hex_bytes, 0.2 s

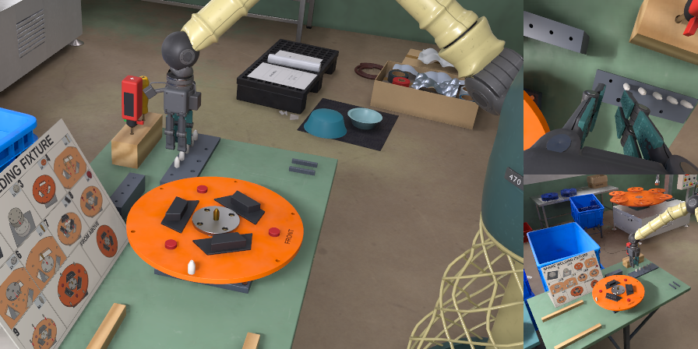R -136 798 1480, 1 100 0, 22 0 98, 29. Base. Camera 911, 4 51 86, 100 -9 0

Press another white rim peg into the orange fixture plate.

8749398EC800800800BE9800800800
